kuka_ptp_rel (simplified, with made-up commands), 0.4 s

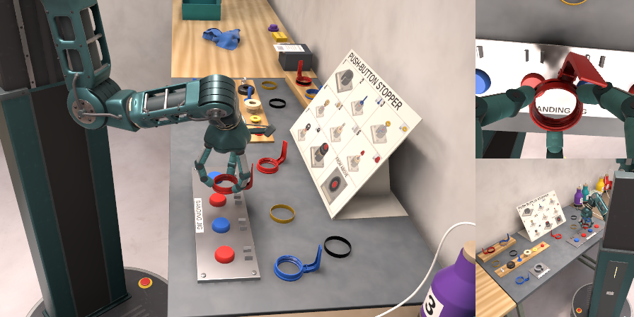R joints -31 -1 112 41 -105 105, 293 210 897, 1 -1 -100, 50 -87 1, 49, tips 0 -31 152, 29 17 152, -29 17 152. Torso joints 774. Base. Camera 905 -339 1486, -61 58 -54, 66 75 5

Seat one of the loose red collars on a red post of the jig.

PTP_REL {A1 -4.32, A2 -1.83, A3 -3.48, A4 0.05, A5 0.13, A6 -8.41}
GRIP(33.6)
SET_index({index_x -1.0, index_y 0.5, index_z -0.9})
SET_middle({middle_x 0.5, middle_y 0.5, middle_z -1.0})
